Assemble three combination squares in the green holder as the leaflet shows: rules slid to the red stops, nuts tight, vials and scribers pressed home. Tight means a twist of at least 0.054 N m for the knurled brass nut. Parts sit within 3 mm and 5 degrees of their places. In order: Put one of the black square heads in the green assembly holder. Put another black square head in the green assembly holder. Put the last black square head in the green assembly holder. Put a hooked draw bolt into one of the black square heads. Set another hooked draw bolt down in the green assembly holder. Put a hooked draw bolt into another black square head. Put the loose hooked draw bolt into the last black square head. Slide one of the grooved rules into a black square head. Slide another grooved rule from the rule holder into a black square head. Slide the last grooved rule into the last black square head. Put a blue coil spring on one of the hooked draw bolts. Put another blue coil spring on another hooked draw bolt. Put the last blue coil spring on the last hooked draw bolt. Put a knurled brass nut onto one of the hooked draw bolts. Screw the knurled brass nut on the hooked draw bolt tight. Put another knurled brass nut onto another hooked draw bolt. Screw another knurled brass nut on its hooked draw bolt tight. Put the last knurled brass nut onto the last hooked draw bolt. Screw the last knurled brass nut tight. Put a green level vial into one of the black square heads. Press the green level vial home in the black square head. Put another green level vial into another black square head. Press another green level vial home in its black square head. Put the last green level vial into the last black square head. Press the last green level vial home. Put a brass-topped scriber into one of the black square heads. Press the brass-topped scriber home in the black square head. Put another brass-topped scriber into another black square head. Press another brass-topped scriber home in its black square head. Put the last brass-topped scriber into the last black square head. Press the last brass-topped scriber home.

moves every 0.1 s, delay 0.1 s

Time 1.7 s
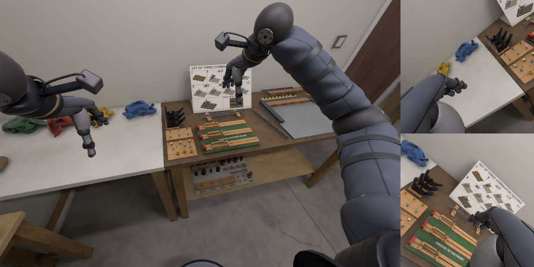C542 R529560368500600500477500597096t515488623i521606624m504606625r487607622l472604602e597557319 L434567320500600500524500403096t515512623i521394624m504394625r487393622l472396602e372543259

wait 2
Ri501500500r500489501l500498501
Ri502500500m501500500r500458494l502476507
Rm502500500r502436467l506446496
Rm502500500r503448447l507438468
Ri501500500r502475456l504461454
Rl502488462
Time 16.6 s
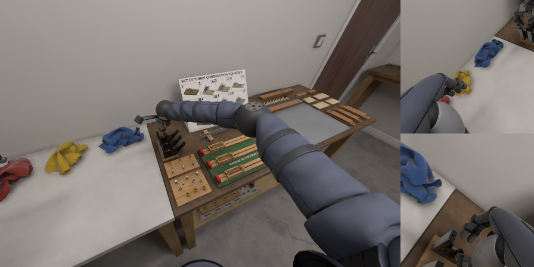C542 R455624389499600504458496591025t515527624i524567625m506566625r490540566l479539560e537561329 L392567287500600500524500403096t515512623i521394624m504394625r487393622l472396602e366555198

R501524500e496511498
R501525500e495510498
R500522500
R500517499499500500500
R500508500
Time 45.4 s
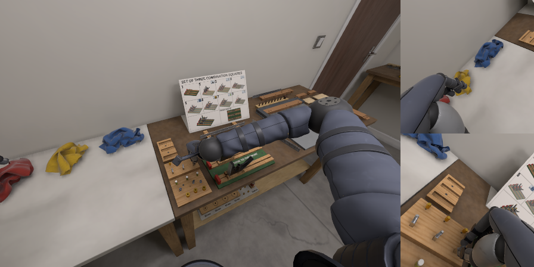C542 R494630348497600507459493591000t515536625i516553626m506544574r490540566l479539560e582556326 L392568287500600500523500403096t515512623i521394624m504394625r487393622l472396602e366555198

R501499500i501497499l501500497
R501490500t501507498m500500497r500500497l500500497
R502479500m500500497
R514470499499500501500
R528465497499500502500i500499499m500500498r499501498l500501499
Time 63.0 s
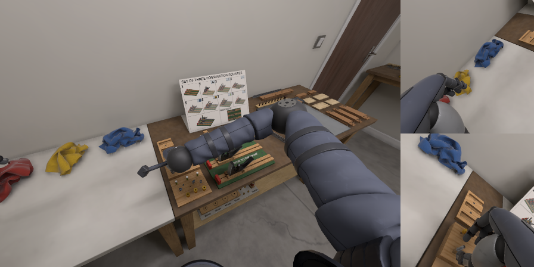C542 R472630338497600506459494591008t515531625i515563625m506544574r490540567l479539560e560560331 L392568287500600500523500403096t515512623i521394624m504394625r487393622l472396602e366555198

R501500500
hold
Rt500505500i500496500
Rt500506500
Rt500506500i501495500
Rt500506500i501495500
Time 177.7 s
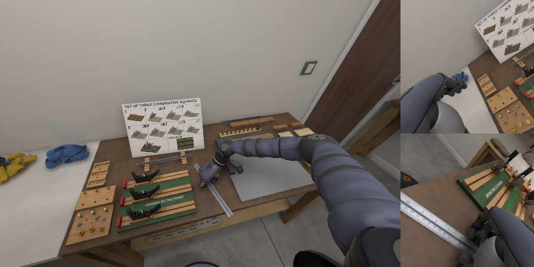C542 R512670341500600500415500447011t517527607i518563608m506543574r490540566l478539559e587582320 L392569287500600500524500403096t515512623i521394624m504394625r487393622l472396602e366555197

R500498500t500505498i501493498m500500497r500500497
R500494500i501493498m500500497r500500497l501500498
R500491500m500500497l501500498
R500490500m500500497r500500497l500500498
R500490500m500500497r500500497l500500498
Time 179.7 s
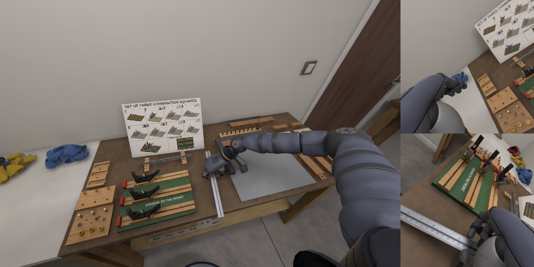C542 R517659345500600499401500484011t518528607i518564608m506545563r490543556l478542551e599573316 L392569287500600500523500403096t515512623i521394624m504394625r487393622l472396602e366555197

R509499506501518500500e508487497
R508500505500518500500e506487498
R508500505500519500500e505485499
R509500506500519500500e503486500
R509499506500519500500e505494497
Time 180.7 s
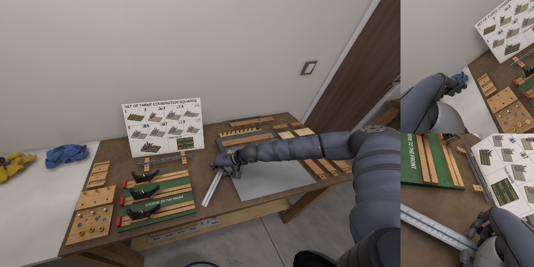C542 R526659351500600500415500552011t518528607i518564608m506545563r490543556l478542551e608568310 L392569287500600500524500403096t515512623i521394624m504394625r487393622l472396602e366555197

R509500506500519500500
R509499506500519500500
R508500505500517500500
R506502503500514500500
R504505502500509499500
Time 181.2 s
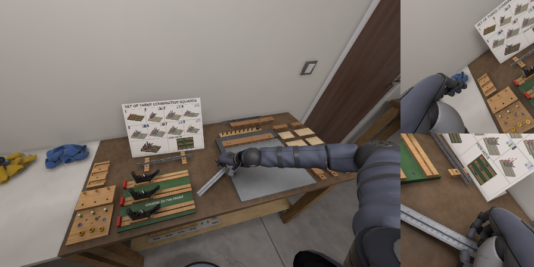C542 R531659354500600500437500578011t518528607i518564608m506545563r490543556l478542551e612574305 L392569287500600500524500403096t515512623i521394624m504394625r487393622l472396602e366555197

R502507501500504499500
R500508501
R500509500
R500506499
hold
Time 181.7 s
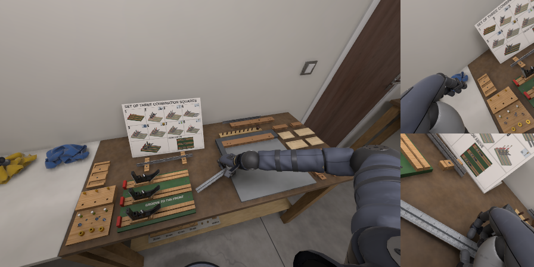C542 R532663355501600500444501583011t518528607i518564608m506545563r490543556l478542551e611578305 L392569287500600500523500403096t515512623i521394624m504394625r487393622l472396602e366555197

R500502499
R500502500
hold
Rt500502499i501496498
Rt499500500i500499500
Rt500498500i500502500
Rt500496501i500503500
Rt500495500i500505500
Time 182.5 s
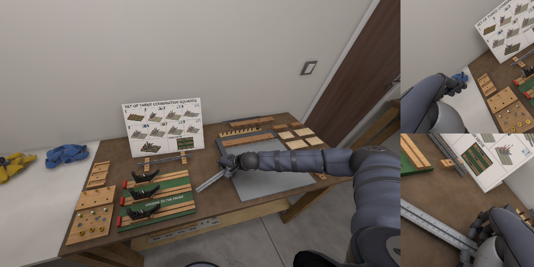C542 R532663355500600500444501583011t517528607i518564608m506545563r490543556l478542551e611578305 L392569287500600500524500403096t515512623i521394624m504394625r487393622l472396602e366555197

Rt499494500i499508500m500499503r500499502l500499502
Ri499506499m500499507r500499504l500499503
Rm500498507r500497505l501498506
Rm500500506r500499506l500499504
Rm500500505r500500504l500500502
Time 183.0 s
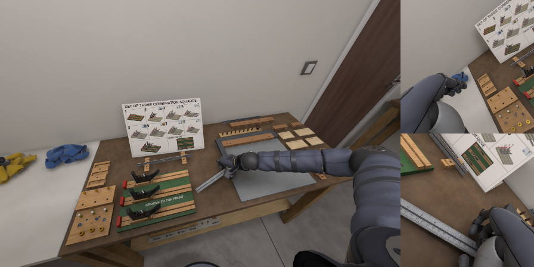C542 R532664355500600500444501583022t517521607i517573608m506543569r490541559l478541554e611578305 L392569287500600500524500403096t515512623i521394624m504394625r487393622l472396602e366555197

R500494500r500501503l500500502
R500484500r500500502
R500476500r500500502e506486499
R500474500l501500501e506485499
R500480499r500499501e505490498
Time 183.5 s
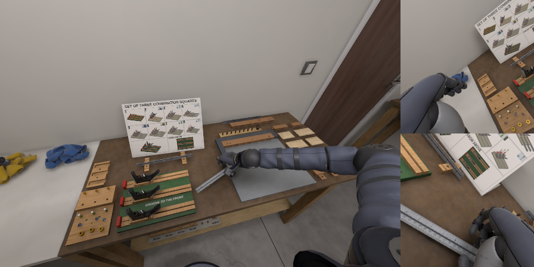C542 R532658355500600500444500583022t516521607i517573608m506543574r490541565l478540558e612575304 L392569287500600500524500403096t515512623i521394624m504394625r487393622l472396602e366555197

R500491499500500500500r500499501l500500501e502496499
R500498500l500499501e500499500
Re500500500
hold
Rt500500501i500501502m500500501
Rt501496508i500507511m499501512
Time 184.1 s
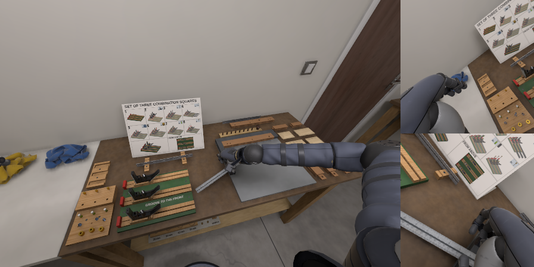C542 R532653354500600500444500583022t516521607i517573608m506543574r490540566l478539559e614572304 L392569287500600500524500403096t515512623i521394624m504394625r487393622l472396602e366555197

Rt501485516i501520517m499510532
Rt499473515i503528513m499538547
Rt498473508i506523505m501560538
Rt498481501i504509501m501553519
Rt499492499i504503500m501527502
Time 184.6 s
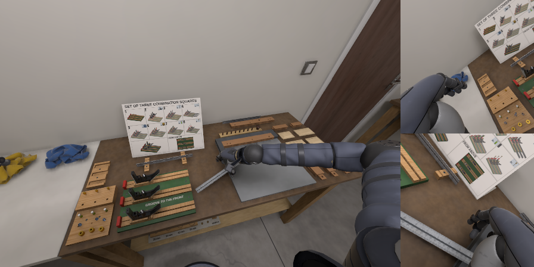C542 R532653354500600500444500583087t516493624i521603624m506588625r490540566l478539559e614572304 L392569287500600500524500403096t515512623i521394624m504394625r487393622l472396602e366555197

Ri502502500m500510499
Rt500499500m500504500
hold
hold
R500498496507500503500t500512501i500492501m500490500
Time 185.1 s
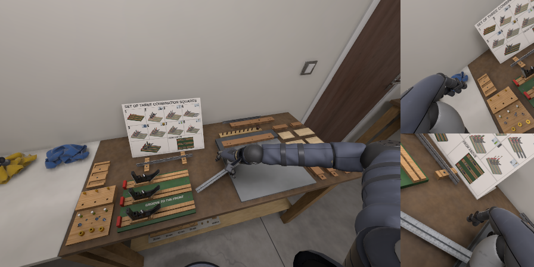C542 R532653354500600500444500583096t515488623i523606624m506607625r490540566l478539559e614572304 L392569287500600500524500403096t515512623i521394624m504394625r487393622l472396602e366555197

R501496492515499506500t500514501i500488501m500488500
R501495489518499507500t500514501i501488500m500488500
R501495489517499507500m500488500
R500496490517499507500i500492499m500488500
R500497491518499507500t500502498i500488500m500488500
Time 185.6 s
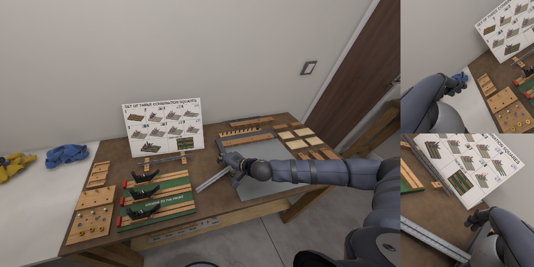C542 R532650351490596526445473579072t515504626i524591625m506590625r490540566l478539559e619577295 L392569287500600500523500403096t515512623i521394624m504394625r487393622l472396602e366556197

R500497490518499507500t500509499i500487500m500488500
R500497490518499507500t500511500i500488500m500488500
R500497490518499507500t500512500i500488500m500488500e503510488
R500498491517499507500t500511500i500488500m500488500
R499504492515499507500t500510500i500489500m500495500
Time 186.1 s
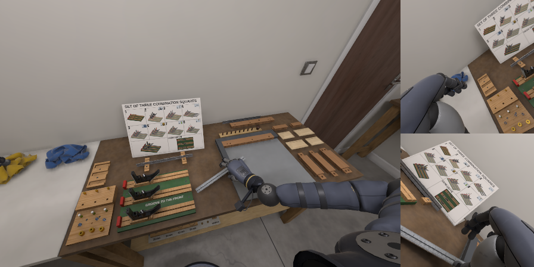C542 R531648347477580555449442563041t515516624i524572625m506571626r490540566l478539559e623584286 L392569287500600500523500403096t515512623i521394624m504394625r487393622l472396602e366556197

R499510493512499505500t500510500i500495500m500494500
R499507496507499503500t500510500i500496500
Rt500502499m500495499r500500499
Rt500502500i500499500m500499500r500501500
R500500500t500502500i500499500m500499500r500501500
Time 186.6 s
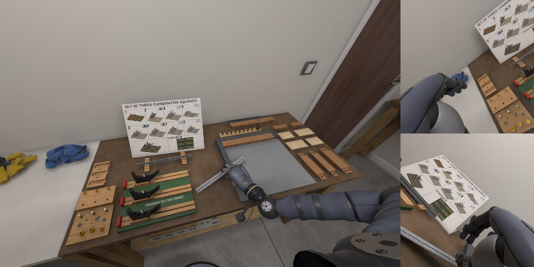C542 R531650345472570566453430554021t515527624i524563625m506563625r490540566l478539559e622589283 L392569287500600500524500403096t515512623i521394624m504394625r487393622l472396602e366556197

Rt500502500m500501500r500500501
Rt500502500i500499500m500499500r500499500
Ri500501500m500501500
Ri500501500
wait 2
R500507500
R500514501
R500518500
R500517500
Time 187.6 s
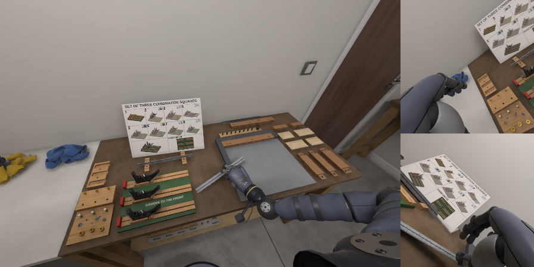C542 R531653345472570566453430554019t515530624i524564625m506564625r490540566l478539559e621591283 L392569287500600500524500403096t515512623i521394624m504394625r487393622l472396602e366556197

R499514502
R498511505
R497509506
R497507506
R498504505
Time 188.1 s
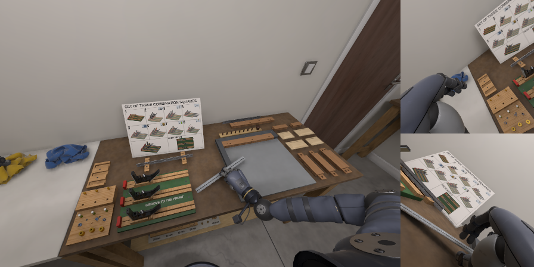C542 R530661347472570566453430554019t515530624i524564625m506564625r490540566l478539559e618596284 L392569287500600500524500403096t515512623i521394624m504394625r487393622l472396602e366556197

R499502504
R499501503
R498501503
R498500503
R498500503
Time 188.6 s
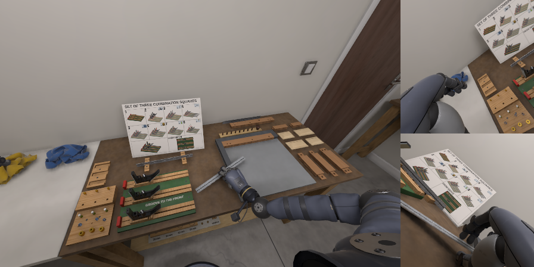C542 R529662349472570566453430554019t515530624i524564625m506564625r490540566l478539559e616597285 L392569287500600500524500403096t515512623i521394624m504394625r487393622l472396602e366556197

R498500503
R498500503
hold
hold
hold
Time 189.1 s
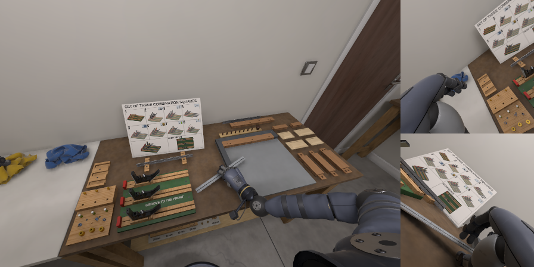C542 R528662350472570566453430554019t515530624i524564625m506564625r490540566l478539559e615598286 L392569287500600500524500403096t515512623i521394624m504394625r487393622l472396602e366556197

Rt500505500i500495500m500495500
hold
Ri500495500m500495500
Rt499504500i500494500m500495500
Rt499504500i500494500m500497500
R500500500t500504500i500498500m500500499
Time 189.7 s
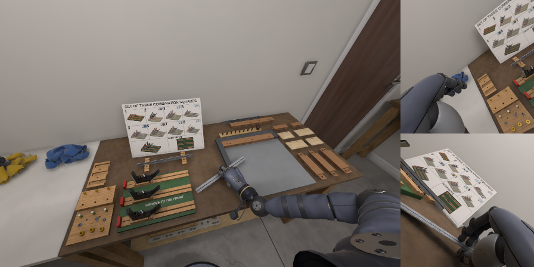C542 R528662350472570566453430554008t515535624i524557626m506559626r490540566l478539559e615598286 L392569287500600500524500403096t515512623i521394624m504394625r487393622l472396602e366556197

Rt500503499i499498499m500497499
Rt501507497i498496498m500496498r500501498l501500498
R500499500t501508497i498494498m500495498r500500497
R500498500t501510497i499493498m500493498l501500497
R500497500i499492497m500493497r500500497
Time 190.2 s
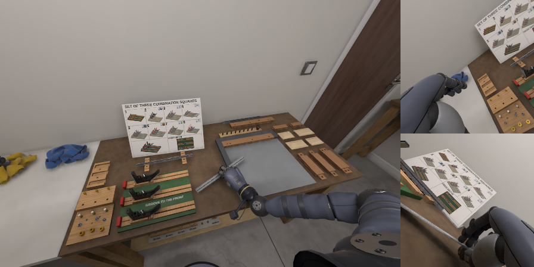C542 R528662350472570566453430554002t515539623i523556626m506557625r490540564l479539558e615598286 L392569287500600500524500403096t515512623i521394624m504394625r487393622l472396602e366556197

R500496500r500500497l501500497
R500495500r500500497
R500495500t500507498m499496499r500500497l500500498
R500493500i499496499r500500497l500500498
R500491500t500508497
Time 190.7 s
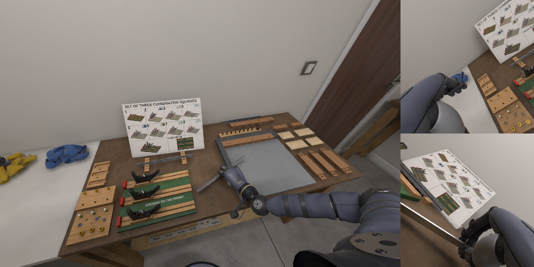C542 R528660350472570566453430554000t515540623i523553624m506553624r491540560l479539554e616597285 L392569287500600500524500403096t515512623i521394624m504394625r487393622l472396602e366556197

R500490500e504492503
R501489500r499501499l500501499
R500488500
R500489500
R500491500i499495498m500496498r500501499l500501499
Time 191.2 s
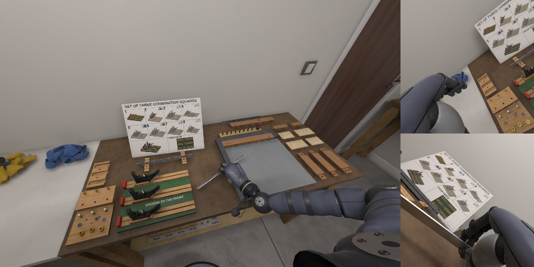C542 R528654350472570566453430554000t515540623i523553625m506553625r490540558l479540552e618593286 L392569287500600500523500403096t515512623i521394624m504394625r487393622l472396602e366555197

R500495500
hold
Rr500501499l500501499
hold
R499498500497500498500t501513495i499494498m500494497r500502499l500501500
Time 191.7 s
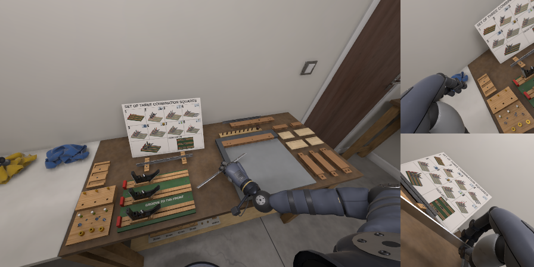C542 R528652350472570566453430554000t515540623i523553625m506553625r490541556l478541551e619592286 L392569287500600500523500403096t515512623i521394624m504394625r487393622l472396602e366555197

R498496499490500494500t501515494i499493497
R497493499486500492500m500493496
R496492498484500492500
R495493498484500491500
R495494498484500491500
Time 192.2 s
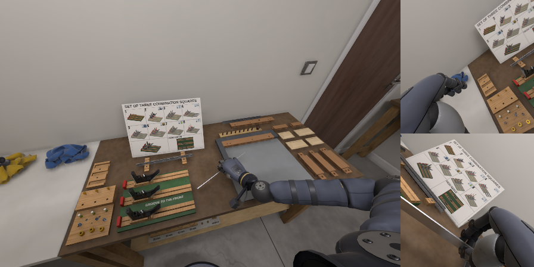C542 R527650349481585549446449567000t515540623i524552625m507553624r490543556l478542551e620587288 L392569287500600500524500403096t515512623i521394624m504394625r487393622l472396602e366555197

R496494498483500492500
R496494498483500492500
R496495498484500491500e491483521
R496495498484500491500
R496495498487498493500
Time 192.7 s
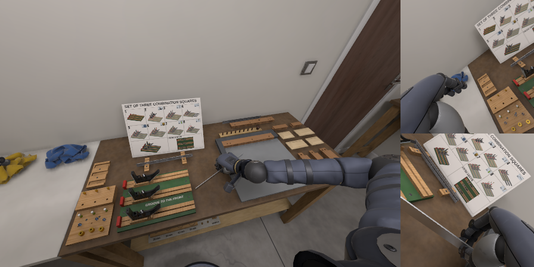C542 R525647347496598521440481577000t515540623i524552625m507553624r490543556l478542551e617578298 L392569287500600500524500403096t515512623i521394624m504394625r487393622l472396602e366555197

R497497497493494497500
R498499496498490499500
R498500495500486500500
R497500493499482500500
R496500493499479500500
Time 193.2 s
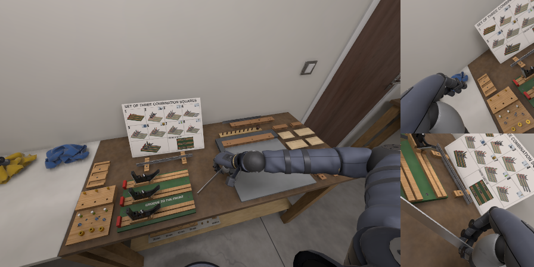C542 R524646345498599512426491567000t515540623i524552625m507553624r490543556l478542551e615574302 L392569287500600500523500403096t515512623i521394624m504394625r487393622l472396602e366555197

R496500493500477501500
R495500492500475501500e496479509
R496499492500476500500e491474514
R496499493500479500500e490476514
R496500494499481500500e491485511
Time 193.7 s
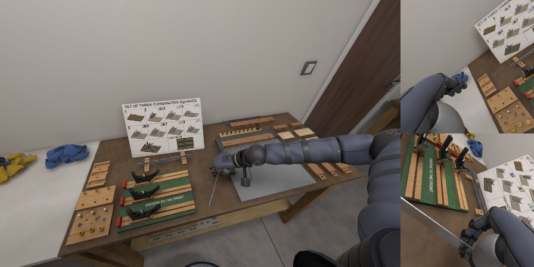C542 R521647341493599510405491529000t515540623i524552625m507553624r490543556l478542551e614564305 L392569287500600500524500403096t515512623i521394624m504394625r487393622l472396602e366556197

R496500494499480500500e494499506
R496500493500478500500
R496500492500477500500
R495499492499476500500
R494499491499475501500
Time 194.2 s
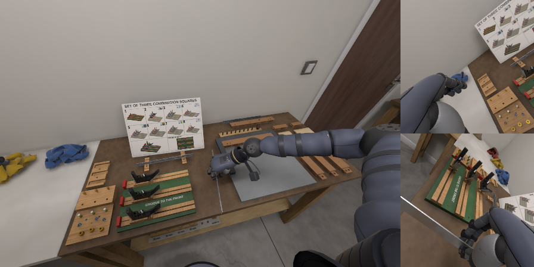C542 R519647337491599505401491490000t515540623i524552625m507553624r490543556l478542551e610564309 L392569287500600500523500403096t515512623i521394624m504394625r487393622l472396602e366555197

R494499492500475501500
R495500492500475500500e484505512
R495500492500475500500
R495500492500475500500t502514495i498494498m498492496
R495500492500475499500
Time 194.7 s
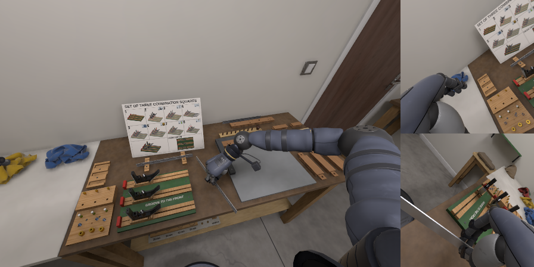C542 R516647332489599500416490446000t515540623i524552625m507553624r490543556l478542551e604569313 L392569287500600500524500403096t515512623i521394624m504394625r487393622l472396602e366555197

R495500492500475499500
R494501492500475500500e476502514
R494500492499475500500t501514495i499492497m500494497e475500514
R495500493500476499500
R495501492500476499500
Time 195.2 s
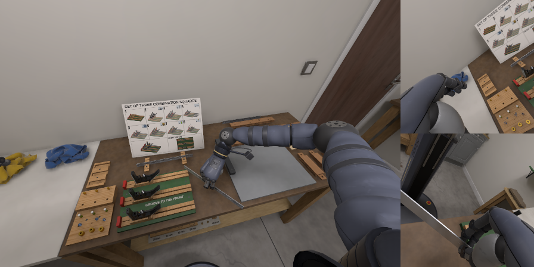C542 R513647328490599494450490414000t515541623i524553625m505552624r490543556l478542551e592571321 L392569287500600500524500403096t515512623i521394624m504394625r487393622l472396602e366555197

R494500492500475499500
R494500492500475499500
R495500492500476500500e474499509
R495501492500477500500e475498508
R495501493500478499500e477499506
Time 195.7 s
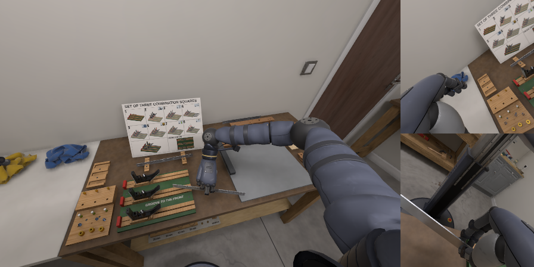C542 R510647323495599491494490401000t515540623i524552625m505552624r490543556l478542551e578572326 L392569287500600500523500403096t515512623i521394624m504394625r487393622l472396602e366555197

R496500494500481499500e479500505
R497500495500485500500e485500503
R496504493500490500500e487502502
R494510490500494500500e488506501
R495511491e492506500
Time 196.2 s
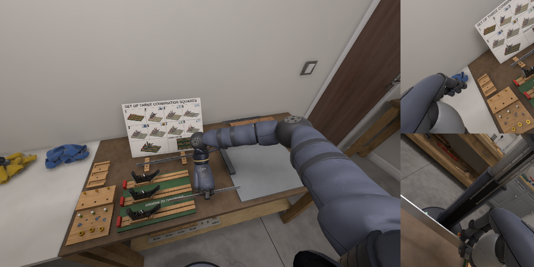C542 R508649320498599490522490403000t515540623i524552625m505552624r490543556l478542551e568572328 L392569287500600500523500403096t515512623i521394624m504394625r487393622l472396602e366555197

R497505496
R499500499500500500500
hold
hold
R500504499501499499500
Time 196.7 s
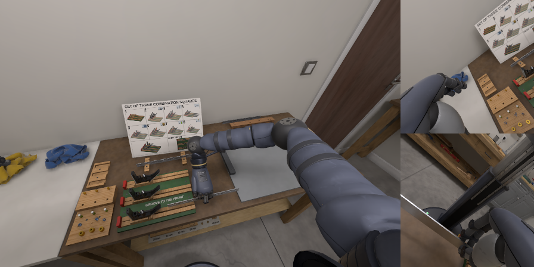C542 R507651318498599490524490403000t515540623i524552625m505552624r490543556l478542551e566574328 L392569287500600500524500403096t515512623i521394624m504394625r487393622l472396602e366555197

R498512497502498498500
R497515497501499498500
R496513498
R495509499
R494505499
